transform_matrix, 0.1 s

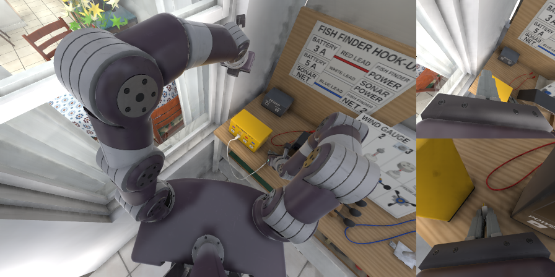R 391 -294 20, 68 1 -74, 2 -100 1, 12. L 517 -45 444, 66 -20 -73, -28 -96 1, 0. Base. Camera 7 7 809, 49 6 -87, 12 -99 0
right matrix: 0.736 0.021 0.677 0.391 0.020 -1.000 0.009 -0.294 0.677 0.007 -0.736 0.020; gripper: 0.012
left matrix: 0.696 -0.284 0.659 0.517 -0.202 -0.959 -0.199 -0.045 0.689 0.006 -0.725 0.444; gripper: 0.000
base: 0.000 0.000 0.000

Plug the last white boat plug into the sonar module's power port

right matrix: 0.742 0.003 0.671 0.393 0.019 -1.000 -0.016 -0.293 0.671 0.025 -0.741 0.038; gripper: 0.000
left matrix: 0.697 -0.284 0.659 0.517 -0.201 -0.959 -0.200 -0.045 0.689 0.007 -0.725 0.444
